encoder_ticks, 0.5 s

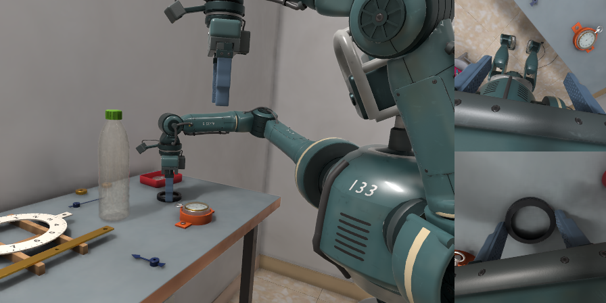R joints -48 117 49 91 -73 87 -165, 461 -414 18, 0 -1 -100, 9 -100 1, 72. L joints 158 -7 -122 56 -15 106 -128, 350 -44 317, 0 0 -100, 0 -100 0, 110. Torso joints 397. Base. Camera 391 535 330, -10 -98 -18, -99 9 6
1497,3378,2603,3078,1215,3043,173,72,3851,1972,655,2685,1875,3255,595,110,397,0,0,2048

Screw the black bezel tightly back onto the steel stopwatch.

1574,3398,2627,3110,1259,3120,116,62,3850,1972,655,2684,1875,3255,595,110,397,0,0,2048
